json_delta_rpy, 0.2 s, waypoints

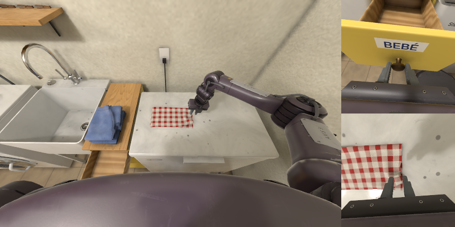R 542 -149 932, 10 10 -99, 1 -99 -10, 22. L 35 407 744, 77 1 -64, 1 -100 0, 33. Base. Head 0 56. Camera 125 1 1543, 56 0 -83, 0 -100 0

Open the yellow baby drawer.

{"right": {"position": {"x": -0.5, "y": -0.2, "z": 0.2}}, "left": {"position": {"x": -1.4, "y": -1.7, "z": -0.3}, "rotation": {"roll": -0.1, "pitch": 0.5, "yaw": 0.0}, "grip": 0.46}, "base": {"forward": 0.0, "left": 0.1, "turn_left": 0.0}}
